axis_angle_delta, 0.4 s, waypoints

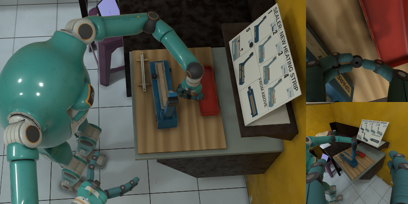R 412 -277 547, 24 93 -30, 97 -26 -4, 126, tips 0 -75 146, 12 74 147, -12 74 147. L 517 299 68, -1 0 -100, 100 -5 -1, 16, tips 0 18 129, 12 -16 131, -12 -16 131. Base. Camera 634 -633 1816, -14 43 -89, 94 34 2

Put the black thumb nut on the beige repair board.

right position: 0.0 0.0 0.0
left position: -0.1 0.0 -3.8; rotation: 0.01 -0.02 -1.00 25.6; gripper: 0.2; thumb: 0.0 -0.7 -0.3; index: 0.0 0.8 -0.4; middle: 0.0 0.7 -0.4
base: 0.0 0.0 0.0
